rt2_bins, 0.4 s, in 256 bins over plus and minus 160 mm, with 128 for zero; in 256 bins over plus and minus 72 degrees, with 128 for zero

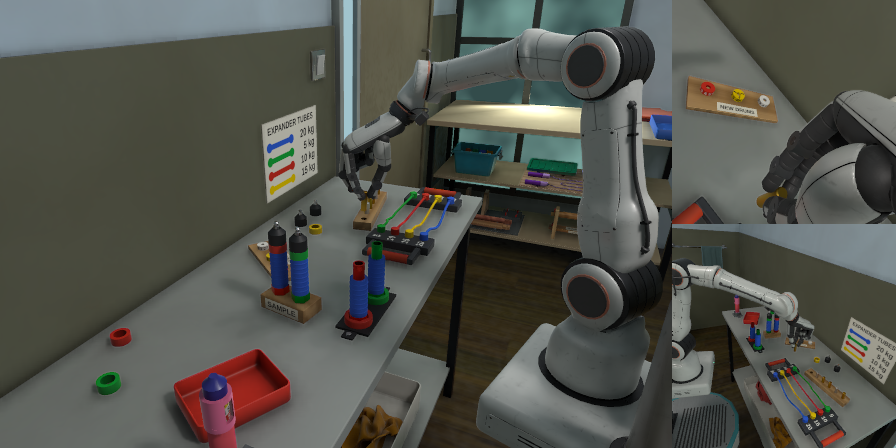R 628 -63 149, 2 -2 -100, 81 58 1, 3, tips 21 51 176, 33 73 178, 9 78 178, -14 61 79, -31 59 72. Base. Camera -74 828 567, 61 -68 -41, -75 -66 -1

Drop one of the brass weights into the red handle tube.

0 85 184 150 127 127 144 255 128 128 128 128 128 128 128 128 128 128 128 128 128 128 128 128 128 128
